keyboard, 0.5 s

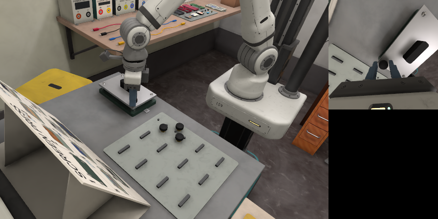R -51 481 625, 0 100 0, 0 0 100, 33. Camera 544, 7 63 77, 99 -11 0

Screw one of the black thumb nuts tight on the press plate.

> r1 e1 x15
